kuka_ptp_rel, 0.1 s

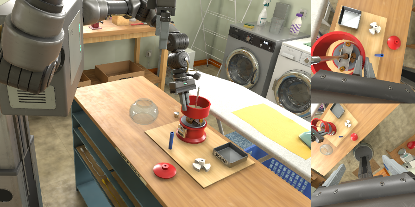R joints 161 9 -124 113 -40 56 -161, 379 -77 579, 0 0 -100, 0 -100 0, 110. L joints 89 44 -115 101 -40 -3 84, 555 237 177, 21 -37 -91, -87 -50 0, 7. Torso joints 866. Base. Camera 283 -896 828, 11 87 -49, 99 -7 8

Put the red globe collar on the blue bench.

R: PTP_REL {A1 0.20, A2 -0.04, A3 -0.06, A4 -0.23, A5 -0.02, A6 0.33, A7 -0.14}
L: PTP_REL {A1 2.58, A2 0.54, A3 0.69, A4 1.58, A5 -2.15, A6 1.11, A7 1.69}
L: GRIP(0.1)
SET_torso({t1 -1.8})
